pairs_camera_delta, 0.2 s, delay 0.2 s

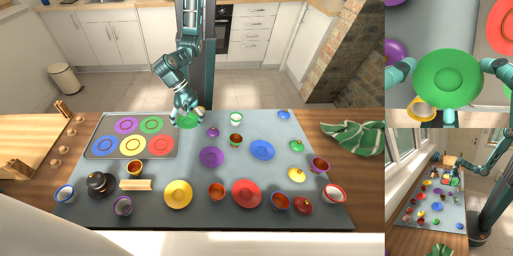R -21 -38 747, 5 66 75, -88 -33 35, 94, tips 0 -57 153, 47 27 153, -47 27 153. Base. Camera 628, -4 -66 -75

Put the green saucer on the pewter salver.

position x=-63 y=-4 z=+12 rotation rx=+0.6 ry=+10.8 rz=+13.5 grip=-15 thumb thumb_x=+0 thumb_y=+7 thumb_z=+0 index index_x=-7 index_y=-7 index_z=+0 middle middle_x=+9 middle_y=-5 middle_z=+0 | base forward=+0 left=+0 turn_left=+0.0
